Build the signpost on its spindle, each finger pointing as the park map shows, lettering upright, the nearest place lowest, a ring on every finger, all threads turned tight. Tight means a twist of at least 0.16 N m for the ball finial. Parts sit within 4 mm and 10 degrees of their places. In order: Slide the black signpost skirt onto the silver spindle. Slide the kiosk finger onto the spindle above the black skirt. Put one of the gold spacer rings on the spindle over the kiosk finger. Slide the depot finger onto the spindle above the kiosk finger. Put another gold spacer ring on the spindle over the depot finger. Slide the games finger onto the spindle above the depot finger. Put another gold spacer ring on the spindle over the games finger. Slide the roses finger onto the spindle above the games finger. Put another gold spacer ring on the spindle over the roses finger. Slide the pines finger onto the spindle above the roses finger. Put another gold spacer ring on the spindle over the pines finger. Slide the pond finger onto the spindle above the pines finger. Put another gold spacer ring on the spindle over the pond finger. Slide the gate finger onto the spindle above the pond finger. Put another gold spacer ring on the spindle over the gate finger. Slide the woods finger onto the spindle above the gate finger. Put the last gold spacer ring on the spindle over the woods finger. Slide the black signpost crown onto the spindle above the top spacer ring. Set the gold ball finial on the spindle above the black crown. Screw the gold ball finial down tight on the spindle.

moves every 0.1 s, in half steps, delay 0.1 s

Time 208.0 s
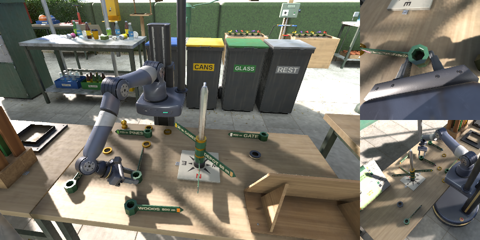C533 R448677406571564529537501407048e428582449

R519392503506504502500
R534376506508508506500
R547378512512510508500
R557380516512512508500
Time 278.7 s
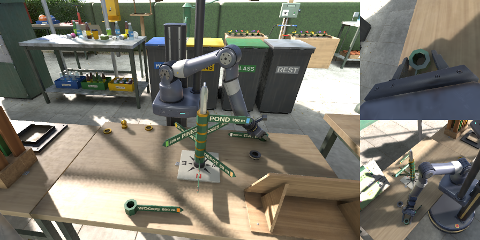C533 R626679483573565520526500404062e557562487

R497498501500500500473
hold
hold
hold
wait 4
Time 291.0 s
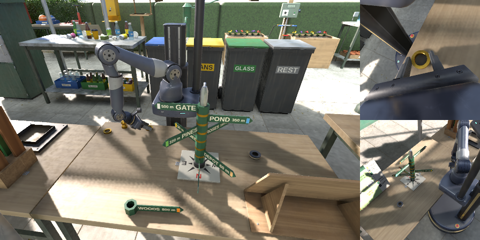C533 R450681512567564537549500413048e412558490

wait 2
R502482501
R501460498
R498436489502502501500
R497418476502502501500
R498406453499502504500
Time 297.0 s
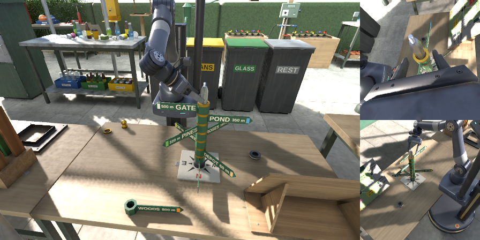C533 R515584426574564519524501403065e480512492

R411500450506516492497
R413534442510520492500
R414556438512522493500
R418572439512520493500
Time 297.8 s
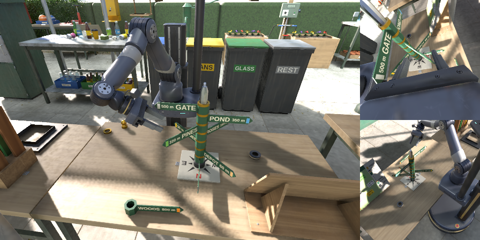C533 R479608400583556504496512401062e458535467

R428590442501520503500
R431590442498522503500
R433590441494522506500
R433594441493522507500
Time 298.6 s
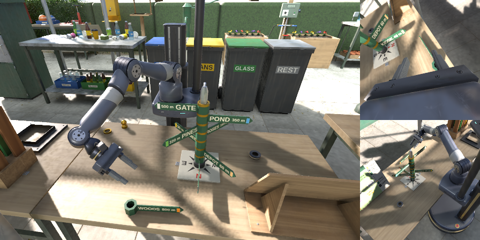C533 R451650375575561475465505407062e442572454

R473588465494516508500
R486562478496510507500
R493538488497506505500
R499514494498504503500
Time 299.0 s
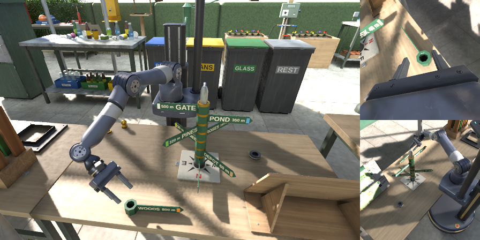C533 R446665370570564468457501410062e441583452

hold
hold
hold
hold
hold
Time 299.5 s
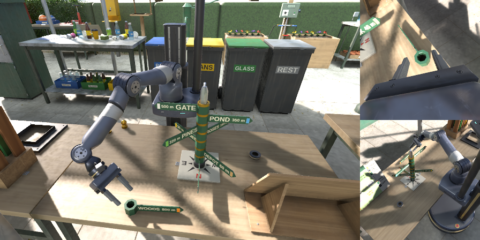C533 R447666370569564467456500410062e441583452

hold
hold
R502498501
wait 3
R516506494
R529516488
R529542488
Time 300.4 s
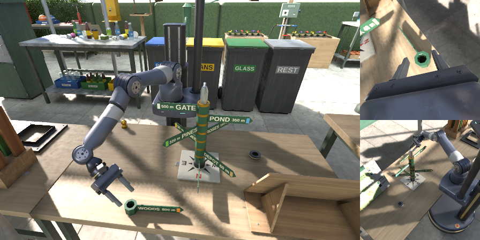C533 R450668368569564467457501410062e443584451

R519562493
R508558498
R502538501
R499516502
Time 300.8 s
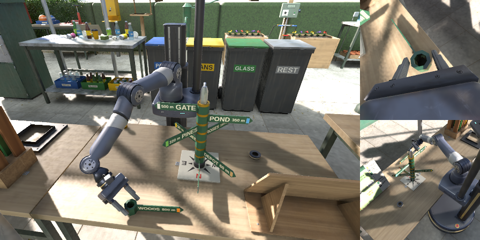C533 R452679367569564467457501410062e444595450

hold
R500498500
R500498500500500500474
hold
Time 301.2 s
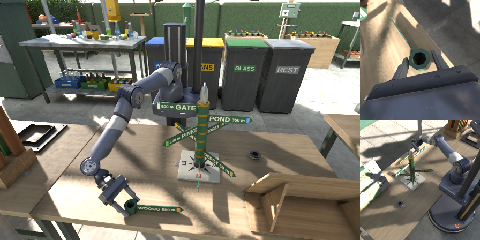C533 R452680367569564467456501410062e444596450

R501498503
hold
hold
hold
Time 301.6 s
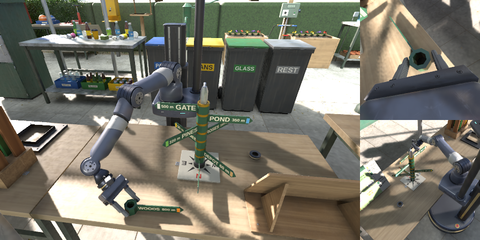C533 R452680367569564467456501410051e444595450

hold
hold
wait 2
R502480501
R502456501
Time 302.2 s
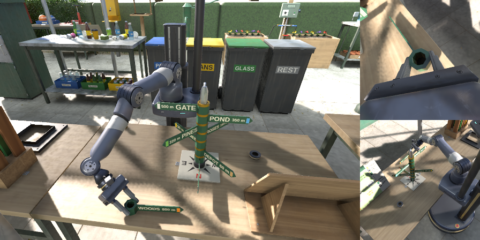C533 R452679367569564467456501410048e444594450

R509420501499496497500
R521394504499492497500
R539382509499486494500
R553378514499480494500
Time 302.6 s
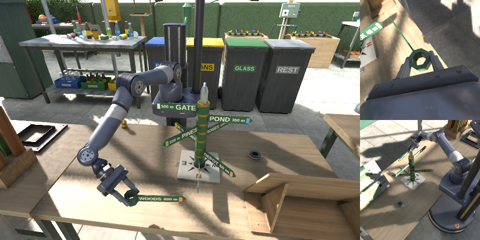C533 R457658368572563471462501408048e446577450

R562382519499476494500
R565380524499476494500
R567382530501478496500
R569384534501478496500
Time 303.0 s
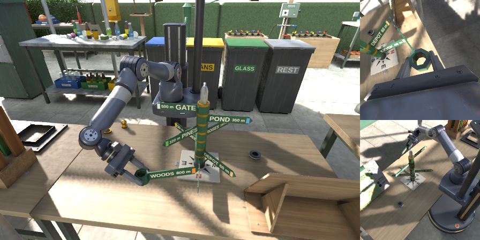C533 R471634372578561483478502403048e453560453

R570388539501478496500
R568392543499478497500
R567392547498478499500
R566396549498480499500
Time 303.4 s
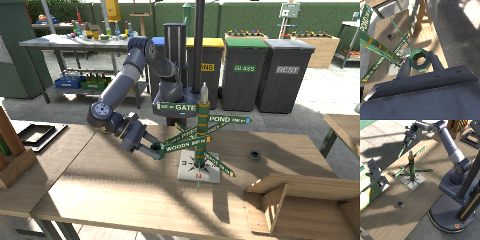C533 R486610381580560496494501400048e462544459

R566396553498482499500
R566396556497484501500
R564398559496484502500
R562402563495484504500
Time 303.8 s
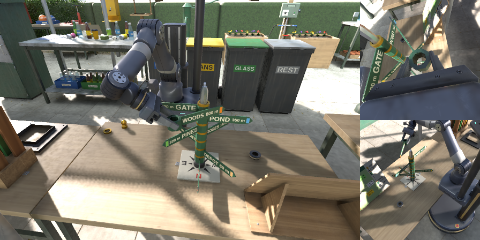C533 R500588393579561505507499400048e471528470

R562406570493486503500
R561412574494486501500
R562420584496486502500
R560432590499486502500
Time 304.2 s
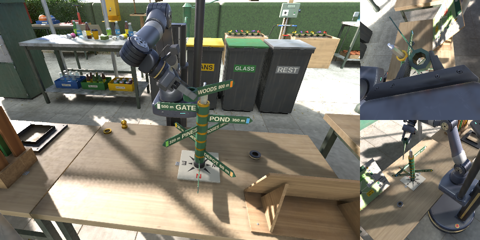C533 R514570409576564511517495402048e479516486

R556454593502488501500
R549478585506490502500
R533496563509492501500
R517504540509496501500
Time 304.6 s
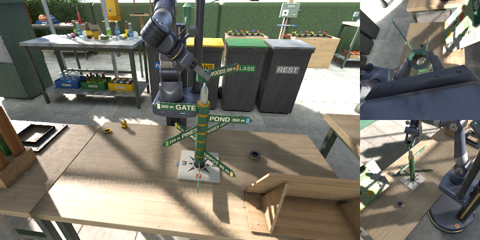C533 R525564427574565518525499403048e484509499

R505504518506498499500
hold
hold
hold
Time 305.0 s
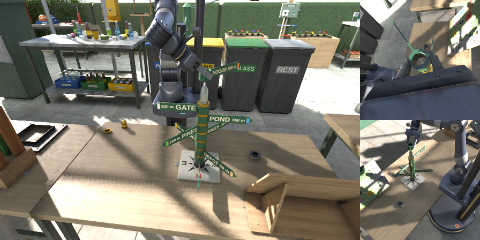C533 R526565429574564521526501403048e484509500

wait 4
R496498502
R496498502501500498500
hold
hold
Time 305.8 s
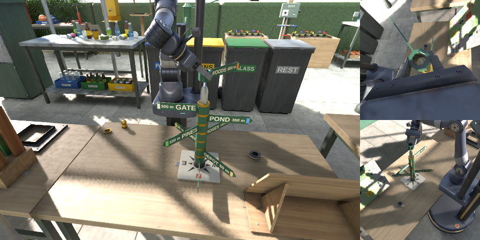C533 R525565429574564521526501403048e484509500

R499510502
R499524502498498499500
R499536502
R499542502
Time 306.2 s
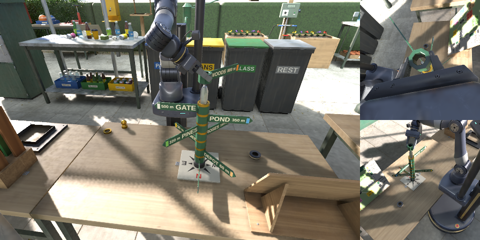C533 R525569429574564521527501404048e484510498

R499546502
R499550502
R499554502
R498556503
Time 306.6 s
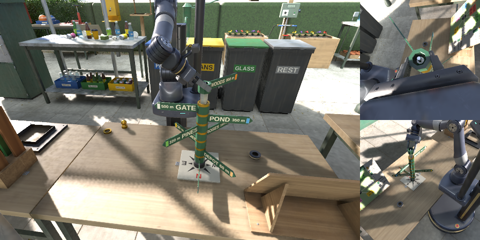C533 R526580429574564521527501404048e484511495

R498544503
R499528502500500500514
R499512502
hold
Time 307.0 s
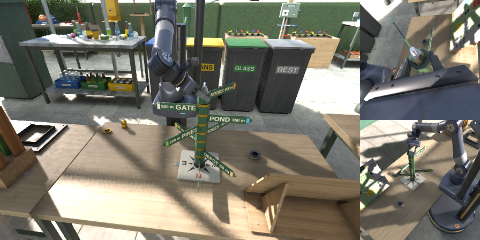C533 R526589429574564521527501404053e484512492

hold
hold
hold
R487484498
R473468494
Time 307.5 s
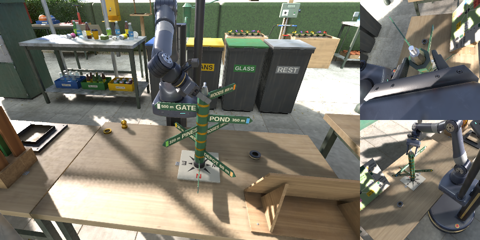C533 R525588429574564521527501404062e483512492

R446452488497502501500
R418446482494502501500
R392464486487502506500
R375494493478500512503
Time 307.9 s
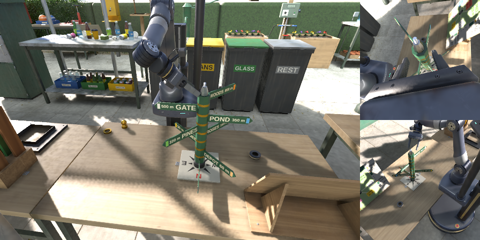C533 R508579425573566517525496403062e478511494

R370522507476496518500
R371540520482492524500
R376552531488486528500
R379560537493482529500
